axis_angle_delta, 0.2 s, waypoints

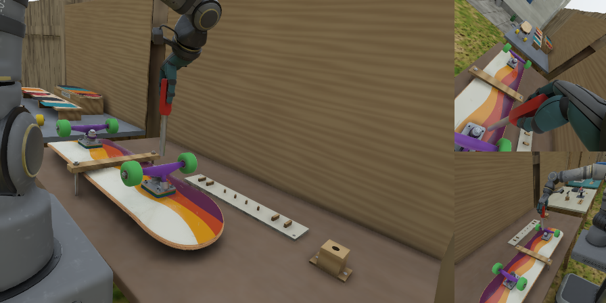R 410 149 304, -1 1 -100, 26 96 1, 22, tips 12 26 105, 18 61 107, 3 59 108. Base. Camera 33 -398 377, 72 64 -28, 68 -72 14

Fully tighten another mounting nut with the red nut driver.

position: -0.2 0.1 -2.8; rotation: 0.14 -0.35 -0.93 2.6; gripper: 0.7; thumb: 0.1 1.1 -0.3; index: -0.1 -0.6 -0.1; middle: 0.1 -0.6 -0.1
base: 0.0 0.0 0.0
